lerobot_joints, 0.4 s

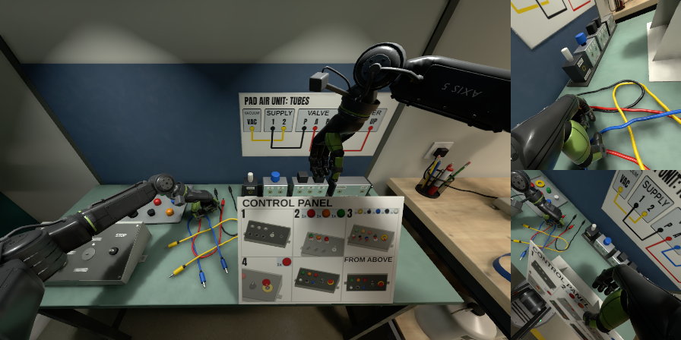R joints 124 42 -101 95 -64 89 -140, 429 -164 325, -50 0 -86, 84 24 -49, 45, tips 15 17 124, 21 77 125, 4 77 125, -13 77 122, -27 80 109. L joints 64 45 -74 77 100 -54 -27, 543 192 21, -16 -13 -98, -64 77 1, 11, tips 17 -29 107, 18 -65 107, 6 -43 74, -10 -40 66, -21 -39 60. Torso joints 444. Base. Head 0 37. Camera 111 1 577, 80 0 -60, 1 -100 0
{"right_j1.pos": 123.8, "right_j2.pos": 42.5, "right_j3.pos": -101.5, "right_j4.pos": 94.7, "right_j5.pos": -64.0, "right_j6.pos": 89.3, "right_j7.pos": -139.9, "right_grip.pos": 47, "right_thumb_x.pos": 15.0, "right_thumb_y.pos": 16.7, "right_thumb_z.pos": 124.4, "right_index_x.pos": 20.8, "right_index_y.pos": 76.8, "right_index_z.pos": 125.0, "right_middle_x.pos": 4.3, "right_middle_y.pos": 76.9, "right_middle_z.pos": 125.4, "right_ring_x.pos": -12.5, "right_ring_y.pos": 77.4, "right_ring_z.pos": 121.7, "right_little_x.pos": -27.2, "right_little_y.pos": 79.7, "right_little_z.pos": 109.3, "left_j1.pos": 63.6, "left_j2.pos": 45.4, "left_j3.pos": -73.5, "left_j4.pos": 76.6, "left_j5.pos": 99.6, "left_j6.pos": -53.6, "left_j7.pos": -27.0, "left_grip.pos": 11, "left_thumb_x.pos": 17.3, "left_thumb_y.pos": -28.5, "left_thumb_z.pos": 106.5, "left_index_x.pos": 17.7, "left_index_y.pos": -65.5, "left_index_z.pos": 107.4, "left_middle_x.pos": 6.4, "left_middle_y.pos": -43.5, "left_middle_z.pos": 74.4, "left_ring_x.pos": -9.9, "left_ring_y.pos": -40.3, "left_ring_z.pos": 66.2, "left_little_x.pos": -20.9, "left_little_y.pos": -39.0, "left_little_z.pos": 59.8, "t1.pos": 443.8, "forward.pos": 0.0, "left.pos": 0.0, "turn_left.pos": 0.0, "pan.pos": 0.3, "tilt.pos": 37.0}

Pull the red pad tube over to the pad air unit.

{"right_j1.pos": 123.8, "right_j2.pos": 42.5, "right_j3.pos": -101.5, "right_j4.pos": 94.7, "right_j5.pos": -64.0, "right_j6.pos": 89.3, "right_j7.pos": -139.9, "right_grip.pos": 47, "right_thumb_x.pos": 15.0, "right_thumb_y.pos": 16.8, "right_thumb_z.pos": 124.4, "right_index_x.pos": 21.4, "right_index_y.pos": 77.3, "right_index_z.pos": 125.0, "right_middle_x.pos": 4.7, "right_middle_y.pos": 77.1, "right_middle_z.pos": 125.3, "right_ring_x.pos": -12.7, "right_ring_y.pos": 77.0, "right_ring_z.pos": 121.8, "right_little_x.pos": -27.2, "right_little_y.pos": 79.0, "right_little_z.pos": 109.2, "left_j1.pos": 62.3, "left_j2.pos": 46.0, "left_j3.pos": -73.8, "left_j4.pos": 77.5, "left_j5.pos": 98.1, "left_j6.pos": -51.1, "left_j7.pos": -24.9, "left_grip.pos": 11, "left_thumb_x.pos": 17.3, "left_thumb_y.pos": -28.3, "left_thumb_z.pos": 106.6, "left_index_x.pos": 17.6, "left_index_y.pos": -65.6, "left_index_z.pos": 107.4, "left_middle_x.pos": 6.3, "left_middle_y.pos": -42.8, "left_middle_z.pos": 74.3, "left_ring_x.pos": -9.9, "left_ring_y.pos": -40.5, "left_ring_z.pos": 66.3, "left_little_x.pos": -20.6, "left_little_y.pos": -39.0, "left_little_z.pos": 59.8, "t1.pos": 443.8, "forward.pos": 0.1, "left.pos": -0.1, "turn_left.pos": 0.0, "pan.pos": 0.3, "tilt.pos": 37.0}
